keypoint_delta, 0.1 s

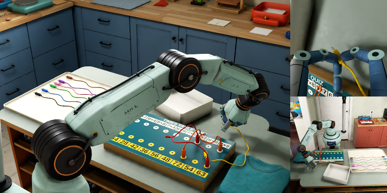R 292 827 1238, -25 87 43, 44 50 -75, 9, tips 0 -10 128, 13 6 131, -12 4 131. Base. Camera 1669, -1 49 87, 100 2 0

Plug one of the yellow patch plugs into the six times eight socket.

R497470491504502496496494510t500500501i493497495m508497494
